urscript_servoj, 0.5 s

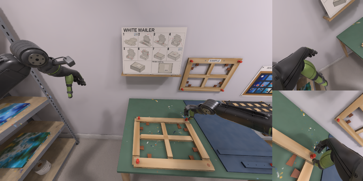R joints 92 57 -112 85 68 -40 43, 588 -357 62, -1 0 -100, 100 -1 -1, 27, tips 15 26 124, 24 68 125, 7 68 125, -10 40 66, -22 39 59. L joints 94 64 -61 102 76 -91 35, 502 330 337, 1 0 -100, -100 0 -1, 96, tips 15 12 123, 21 -106 124, 4 -106 125, -13 -107 122, -28 -104 102. Torso joints 399. Base. Camera 112 4 589, 84 4 -54, 5 -100 0
servoj([1.6115, 1.0014, -1.9553, 1.4813, 1.1781, -0.6910, 0.7466]) # right
rq_move(184) # right
set_thumb([0.015, 0.026, 0.124]) # right
set_index([0.024, 0.068, 0.125]) # right
set_middle([0.007, 0.068, 0.125]) # right
set_ring([-0.010, 0.040, 0.066]) # right
set_little([-0.022, 0.039, 0.059]) # right
servoj([1.6424, 1.1151, -1.0695, 1.7872, 1.3242, -1.5877, 0.6040]) # left
rq_move(0) # left
set_thumb([0.015, 0.012, 0.123]) # left
set_index([0.021, -0.106, 0.124]) # left
set_middle([0.004, -0.106, 0.125]) # left
set_ring([-0.013, -0.107, 0.122]) # left
set_little([-0.028, -0.104, 0.102]) # left
set_torso([0.399])
set_base([0.000, 0.000, 0.0000])

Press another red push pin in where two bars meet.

servoj([1.5643, 0.9868, -1.9551, 1.4568, 1.1453, -0.6529, 0.7704]) # right
set_thumb([0.015, 0.025, 0.124]) # right
set_little([-0.021, 0.039, 0.058]) # right
set_base([0.000, 0.000, 0.0001])
